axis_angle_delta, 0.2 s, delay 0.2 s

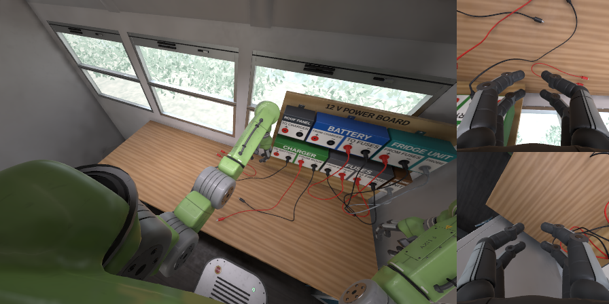R 413 -416 237, 0 0 -100, 76 65 0, 26, tips 19 -21 147, 18 21 147, -18 21 147, -18 -21 146. L 587 91 245, 4 -1 -100, -1 100 -1, 26, tips 19 21 147, 18 -21 146, -18 -21 147, -18 21 146. Base. Camera 105 31 826, 59 26 -76, 40 -92 0

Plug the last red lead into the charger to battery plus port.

right position: 0.0 0.0 0.0; gripper: 2.6; index: 0.0 0.0 0.0; middle: 0.0 0.0 0.0; ring: 0.0 0.0 0.0
left position: 0.4 4.2 0.0; rotation: 0.92 0.37 0.10 0.4; gripper: 2.6; thumb: 0.0 0.0 0.0; index: 0.0 -0.1 0.0; middle: 0.0 0.0 0.0; ring: 0.0 0.0 0.0
base: 0.0 0.0 0.0
